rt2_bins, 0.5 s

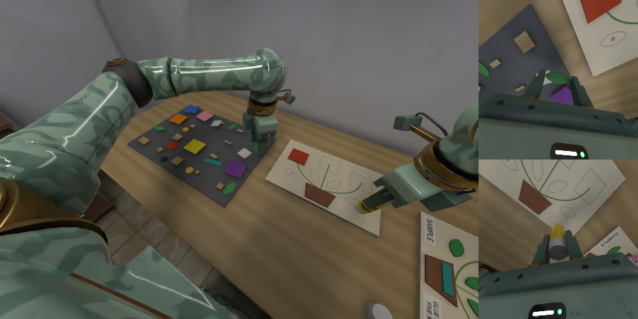R 488 -120 110, 13 6 -99, 77 -64 6, 29. L 547 183 65, 1 0 -100, -70 -71 0, 49. Base. Head 32 49. Camera 206 41 412, 56 35 -75, 52 -85 0

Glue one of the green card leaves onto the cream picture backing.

0 128 128 128 128 128 128 211 126 65 121 127 127 198 146 128 128 128 128 128
